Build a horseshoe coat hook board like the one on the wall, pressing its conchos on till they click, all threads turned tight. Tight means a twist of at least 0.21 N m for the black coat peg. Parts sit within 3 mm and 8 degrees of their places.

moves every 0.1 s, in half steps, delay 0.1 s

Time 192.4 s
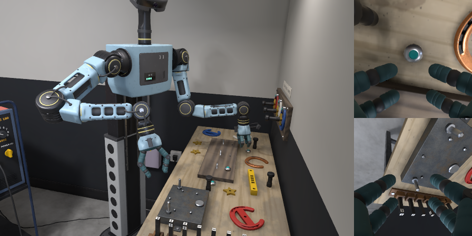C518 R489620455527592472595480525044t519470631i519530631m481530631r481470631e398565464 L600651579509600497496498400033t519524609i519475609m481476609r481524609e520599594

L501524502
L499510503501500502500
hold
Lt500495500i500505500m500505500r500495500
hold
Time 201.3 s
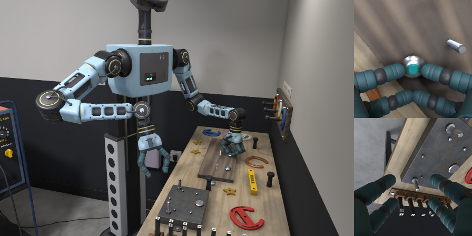C518 R489620455527592472595480525044t519470631i519530631m481530631r481470631e398566464 L579652558497600498432499573016t519516609i519484609m481494609r481506609e530597616

Lt500506500i500494500m500495500r500505500
Lt500507500i500492500m500486500r500515500
Lt500503500i500496500m500487500
Lm500490500
Lm500495500
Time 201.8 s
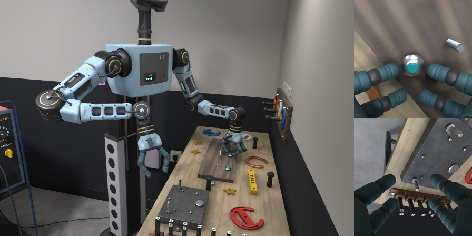C518 R489620455527592472595480525044t519470631i519530631m481530631r481470631e398566464 L579651558497600498432499573030t519523609i519477609m481481609r481520609e531597617

hold
hold
hold
L499488503
L500474504499500498500m500501500r500499500
L503450514499498494500t500497498i500505497m500506497r500495497
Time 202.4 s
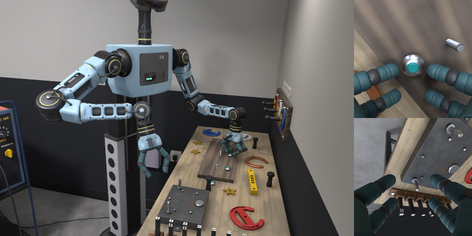C518 R489620455527592472595480525044t519470631i519530631m481530631r481470631e398566464 L579651558497600498432499573029t519523609i519477609m481478609r481522609e531597617

L509434531497496486500t500499500i500501500m500501500r500499500
L518432563497494472500t500495498i500507497m500507497r500493497
L528440596495490458500t500500501i500500501m500498501r500501501
L539458626493488450500
L544476646492486448500
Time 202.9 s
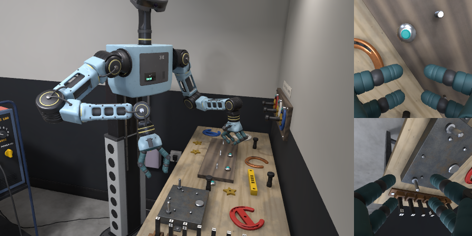C518 R489620455527592472595480525044t519470631i519530631m481530631r481470631e398566464 L583639568513599496430512570022t519520608i519481608m481482608r481518608e528595626

L550488656494486454500e423460617
L553494659497486463500e428456597
L554496661501486475500e440458577
L555498663501484484500e457460562
L556502664504484496500
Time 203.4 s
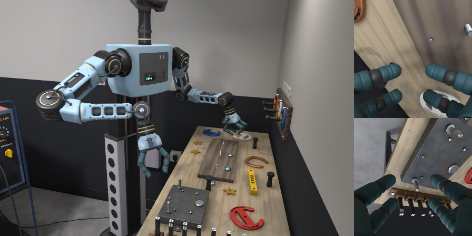C518 R489620455527592472595480525044t519470631i519530631m481530631r481470631e398566464 L594637598538592495429533563025t519521609i519480609m481479609r481521609e514588648

L558506664506482508500
L556516655510482520500
L551526642511484526500
L541528612508486525500
L529524580508490521500
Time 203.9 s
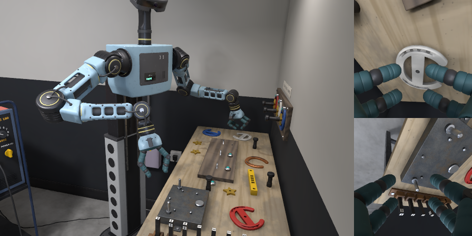C518 R489620455527592472595480525044t519470631i519530631m481530631r481470631e398566464 L604640628531595503421524556025t519521609i519480609m481479609r481521609e516582656

L514516546
hold
L500502509
hold
hold
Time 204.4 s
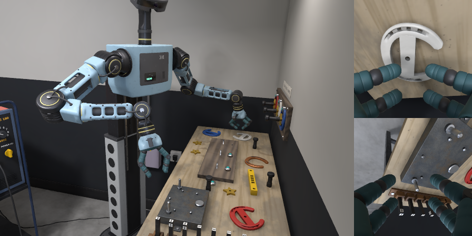C518 R489620455527592472595480525044t519470631i519530631m481530631r481470631e398566464 L607643636524597506417517554025t519521609i519480609m481479609r481521609e522580656

hold
hold
hold
L497498499
hold
hold
L497500499
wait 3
L505512497496502511500
L512530496495502521500
L521556494492504533500
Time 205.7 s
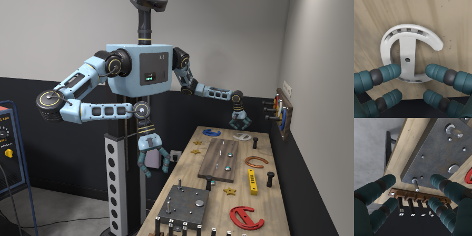C518 R489620455527592472595480525044t519470631i519530631m481530631r481470631e398566464 L608644636521598506417515554025t519521609i519480609m481479609r481521609e523580655

L527572491488506539500
L521564494489506532500
L513544495495504521500t500495500i500505500m500505500r500495500
L504524498
L498510501499500503500t500495500m500505500r500495500
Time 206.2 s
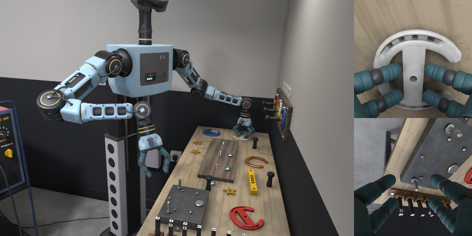C518 R490620455526592472595480525044t519470631i519530631m481530631r481470631e398566464 L612656634500600500417500556021t519519609i519481609m481481609r481519609e537581646

Lt500495500i500505500m500505500r500495500
Lt500501500i500505500m500505500r500495500
Lt500499500i500500501m500501500r500499500
Lt500497498i500505497m500505497r500495497
Lt500493495i500509493m500509493r500491493
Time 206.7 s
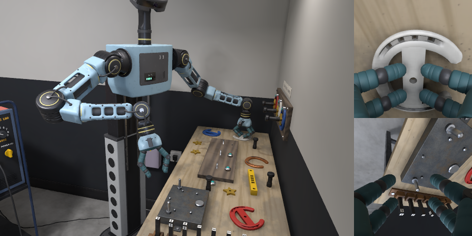C518 R489620455527592472595480525044t519470631i519530631m481530631r481470631e398566464 L611656634500600500417500556015t519516609i519485610m481485610r481516610e539581645

Lt500491494i500512491m500512491r500487491
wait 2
L497492499
L496478497500502500500
L490454489499512494500
L478428475498526483500
L459408449501552466500
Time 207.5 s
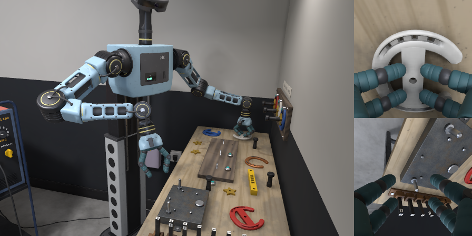C518 R490620455526592472595481525044t519470631i519530631m481530631r481470631e398566464 L611652633503600499420503560014t519515609i519485610m481484610r481515609e535580649

L439398423503578453500
L420412399511600447500
L410434384519612448500
L407460372527620460500
L407478370533622472500
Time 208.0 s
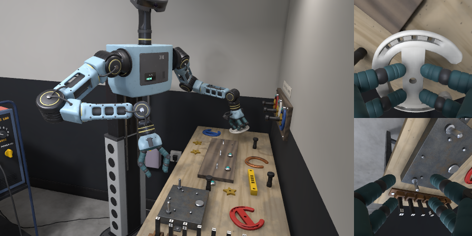C518 R489620455526592472595480525044t519470631i519530631m481530631r481470631e398566464 L599637617531595497467514593014t519515609i519485610m481484610r481515609e521575660

L407490368538622483500
L407496370543620487500e566470498
L407496372545620491500e579484478
L408496374546620493500e579506460
L409496378546620497500e569530441
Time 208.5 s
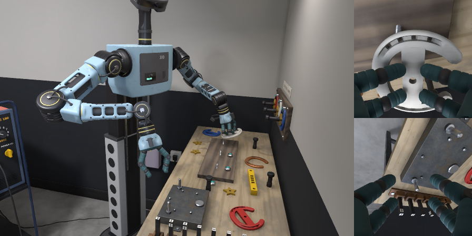C518 R489620455526592472595480525044t519470631i519530631m481530631r481470631e399566464 L582636591538592494547486587014t519515609i519485610m481484610r481515609e527569662

L411494377545620504500e560550423
L413494376543622519500e556562402
L417494376539622534500e556564384
L425494383533616544500
L435492398524602548500
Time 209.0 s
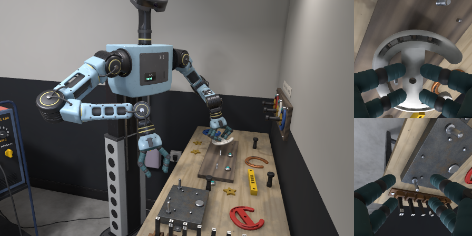C518 R489620455526592472595480525044t519470631i519530631m481530631r481470631e398566464 L563636565520598497597480512014t519515609i519484610m481484610r481515609e541581642

L452496423515578539500
L468502449507552528500
L482506473
L490508489
L496506497499504503500
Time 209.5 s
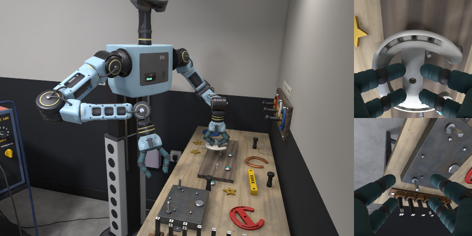C518 R489620455527592472595480525044t519470631i519530631m481530631r481470631e398566464 L556638555501600500597499476014t519515609i519484610m481484610r481515609e545584630

hold
Li500513490m500513490r500488492
hold
hold
L505500506501500502500
L514506511
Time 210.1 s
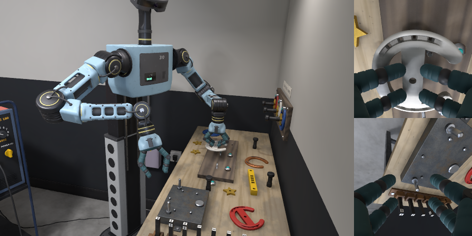C518 R489620455527592472595480525044t519470631i519530631m481530631r481470631e398566464 L556638554500600500597500475014t519515609i519484610m481484610r481515609e545585630

L530512516502500504500
L541518520502500504500
L539520519502500504500
L528518515
L515516508
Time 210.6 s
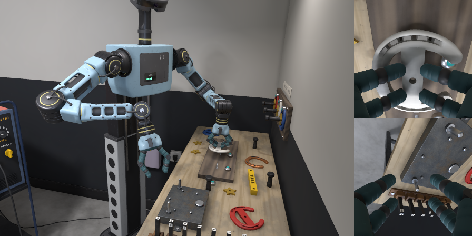C518 R489620455527592472595480525044t519470631i519530631m481530631r481470631e398566464 L562641557498600501597502475014t519515609i519484610m481484610r481515609e546583631

L506516504
L501514502
L498510501
hold
hold
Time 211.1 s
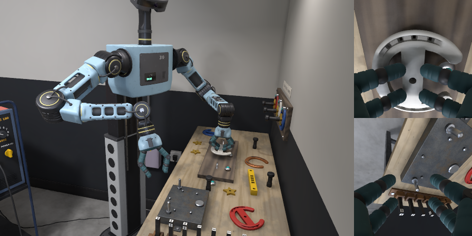C518 R489620455527592472595480525044t519470631i519530631m481530631r481470631e398566464 L564645558498600501597503475014t519515609i519484610m481484610r481515609e546584631

hold
hold
L499510503
L499522503
L499530503
L498532501t500494496i500510492m500510493r500491495
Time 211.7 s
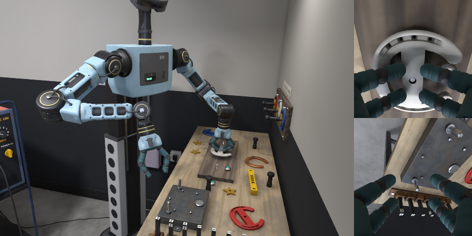C518 R489620455527592472595480525044t519470631i519530631m481530631r481470631e398566464 L564647558498600501597503475014t519515609i519484610m481484610r481515609e545584631

L498524501500500500500t500498499i500504498m500504498r500497499
Lt500501500i500499500m500499500r500501500
Lt500503500i500496500m500496500r500503500
Lt500505500i500495500m500495500r500505500
Lt500504500
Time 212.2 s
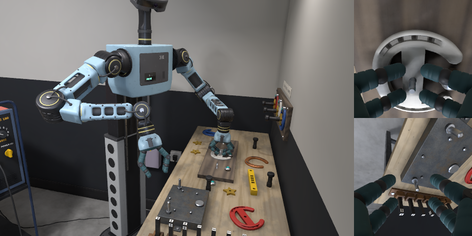C518 R489620455527592472595480525044t519470631i519530631m481530631r481470631e398566464 L564652558498600501597503475016t519516609i519484610m481484610r481516609e545585630

hold
hold
Li500500499m500500499
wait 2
L498486501
L499470503t500501500i500499500m500499500r500501500
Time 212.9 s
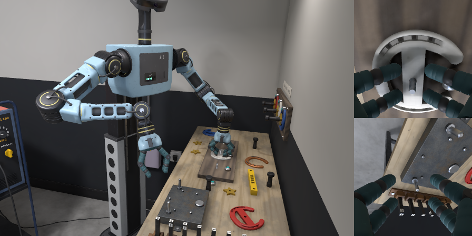C518 R489620455527592472595480525044t519470631i519530631m481530631r481470631e398566464 L564652558498600501597503475024t519520609i519480609m481480609r481520610e545585630

L499444507500492496500
L498424514498482492500
L497422533493456481500e488482551
L492436551487432471500r500500499
L491460572479404463500
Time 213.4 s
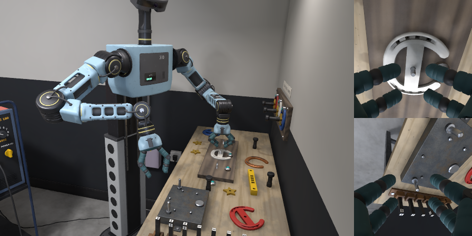C518 R489620455527592472595480525044t519470631i519530631m481530631r481470631e398566464 L564639561506600499600494494026t519521609i519479609m481479609r481521610e544582637

L489480584472386463500
L490490590467376470500e430464600
L490496592465374480500e424466590
L491498594466372490500e418468577
L491498594465372497500e406472567
